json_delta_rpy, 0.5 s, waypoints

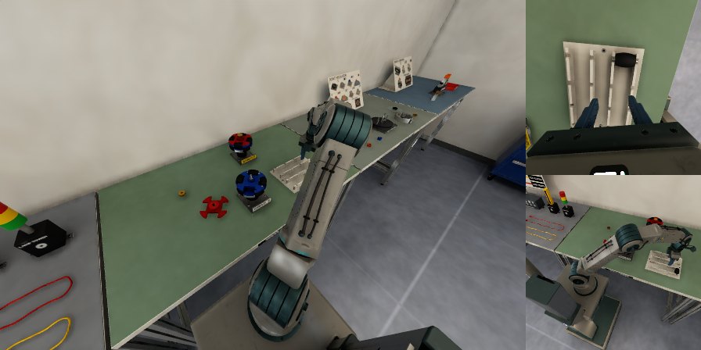R 396 -486 96, 0 0 -100, -99 -17 0, 54. Base. Camera -10 100 633, 58 -44 -69, -60 -80 0

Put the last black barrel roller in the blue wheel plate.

{"arm": {"position": {"x": -19.8, "y": -72.1, "z": -32.9}, "rotation": {"roll": -0.3, "pitch": -0.1, "yaw": -10.0}}}
